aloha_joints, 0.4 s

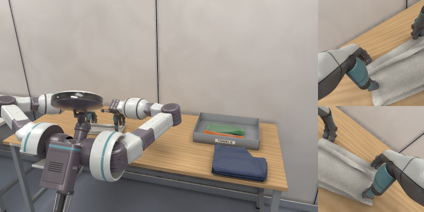R joints 132 24 -97 103 56 -73 80, 790 91 830, 1 3 -100, 99 12 1, 98, tips 21 -2 153, 30 117 154, 6 117 154. L joints -30 116 61 113 61 -56 69, 781 317 830, 3 -6 -100, -99 -12 -2, 81, tips 21 -7 153, 30 -111 155, 5 -105 154. Torso joints 252. Base. Camera -904 -743 1799, 88 27 -40, 28 -96 -2
[-0.521, 2.031, 1.058, 1.978, 1.071, -0.974, 1.196, 0.68, 0.021, -0.007, 0.153, 0.030, -0.111, 0.155, 0.005, -0.105, 0.154, 2.312, 0.422, -1.695, 1.803, 0.985, -1.270, 1.399, 0.83, 0.021, -0.002, 0.153, 0.030, 0.117, 0.154, 0.006, 0.117, 0.154, 0.252, 0.000, 0.000, 0.000]

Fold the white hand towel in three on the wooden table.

[-0.518, 2.032, 1.059, 1.977, 1.072, -0.975, 1.195, 0.68, 0.021, -0.006, 0.153, 0.030, -0.107, 0.155, 0.006, -0.107, 0.154, 2.313, 0.422, -1.693, 1.800, 0.986, -1.270, 1.395, 0.79, 0.021, 0.005, 0.154, 0.030, 0.113, 0.155, 0.006, 0.117, 0.154, 0.252, 0.000, 0.000, 0.000]
